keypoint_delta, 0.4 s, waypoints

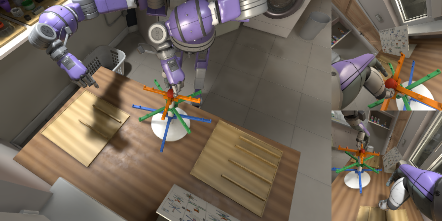R -303 602 497, 25 97 7, 63 -10 -77, 29, tips 15 16 125, 15 77 125, 6 43 74, -10 40 66. L 16 614 461, 0 100 -1, -52 0 85, 24, tips 15 -20 124, 15 -74 126, 6 -44 74, -10 -40 66. Base. Camera 918, -1 86 51, 100 1 0

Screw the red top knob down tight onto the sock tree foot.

R500500500497500503503499496t500500500i500501500m500501500r500500500 L502504500475499477523500526t500500500i500501500m500500500r500500500
